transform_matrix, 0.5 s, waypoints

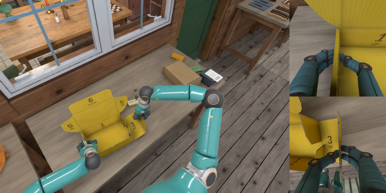R 497 -226 108, 7 10 -99, -14 -98 -10, 0, tips 0 -1 142, 12 15 146, -12 15 145. L 574 86 48, 74 -9 -67, -12 -99 -1, 3, tips 0 10 143, 12 -11 145, -12 -10 145. Base. Camera 74 113 1006, 47 -40 -79, -61 -79 4
right matrix: 0.988 -0.139 0.067 0.497 -0.145 -0.985 0.096 -0.226 0.052 -0.104 -0.993 0.108; gripper: 0.000; thumb: 0.000 -0.001 0.142; index: 0.012 0.015 0.146; middle: -0.012 0.015 0.145
left matrix: 0.662 -0.122 0.739 0.574 -0.087 -0.992 -0.087 0.086 0.745 -0.007 -0.668 0.048; gripper: 0.003; thumb: 0.000 0.010 0.143; index: 0.012 -0.011 0.145; middle: -0.012 -0.010 0.145
base: 0.000 0.000 0.000

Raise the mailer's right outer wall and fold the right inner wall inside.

right matrix: 0.985 -0.143 0.096 0.504 -0.137 -0.988 -0.073 -0.181 0.106 0.059 -0.993 0.132; thumb: 0.000 0.005 0.139; index: 0.012 0.007 0.144; middle: -0.012 0.009 0.143
left matrix: 0.665 -0.124 0.736 0.574 -0.087 -0.992 -0.089 0.085 0.741 -0.005 -0.671 0.045; gripper: 0.000; thumb: 0.000 -0.010 0.131; index: 0.012 0.004 0.138; middle: -0.012 0.001 0.140
